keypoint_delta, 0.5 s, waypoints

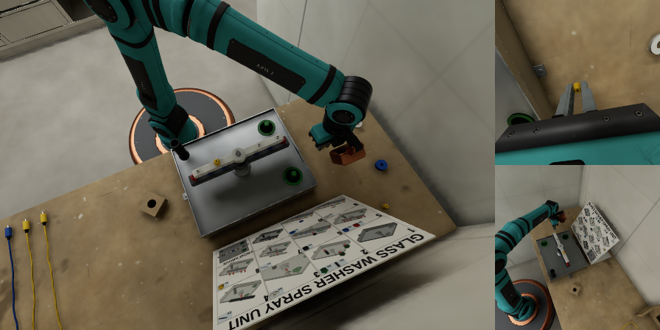R 199 668 317, 0 100 0, 92 0 40, 15. Camera 712, -5 93 36, 100 6 0

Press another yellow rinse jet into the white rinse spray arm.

R492485498513501505486501494
